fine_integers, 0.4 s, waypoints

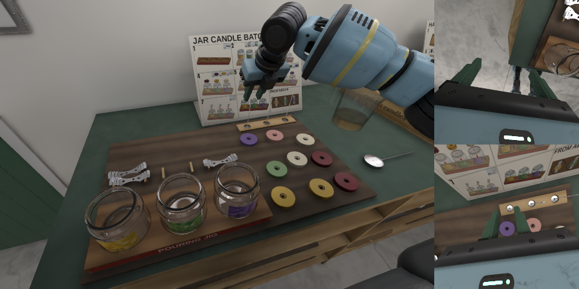R 669 -267 142, 42 0 -91, -1 -100 0, 30. L 404 303 192, 0 1 -100, -1 -100 -1, 98. Base. Head -16 42. Camera 211 -23 404, 71 -20 -68, -28 -96 0
66893,-26670,14158,-30681,113,-6725,3013,40401,30273,19207,-31358,109,28,9838,0,0,0,-2792,7415

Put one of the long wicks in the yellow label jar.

67934,-27045,11308,-30635,115,-6761,3013,40415,30220,19212,-31353,115,29,9837,-2,-19,0,-2763,7402
